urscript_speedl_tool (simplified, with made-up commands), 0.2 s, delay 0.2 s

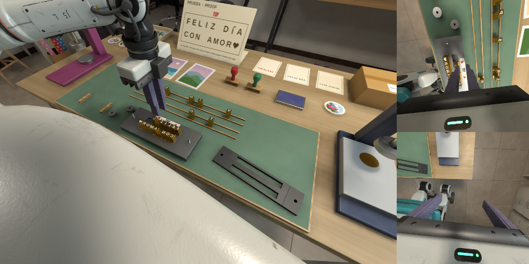R 390 139 -104, 0 100 0, 82 0 -58, 128. L -116 341 346, 0 100 0, 47 0 88, 19. Base. Head 35 53. Camera 1178, 0 80 60, 100 0 0

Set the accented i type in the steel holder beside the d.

right: speedl(in_tool([0.000, 0.000, 0.000, 0.00, 0.00, 0.00]), a=5)
right: rq_move(0)
left: speedl(in_tool([-0.106, 0.195, 0.001, 0.00, 0.00, 0.00]), a=5)
left: rq_move(195)
set_base([0.000, 0.000, 0.00])
set_head([0.00, 0.00])
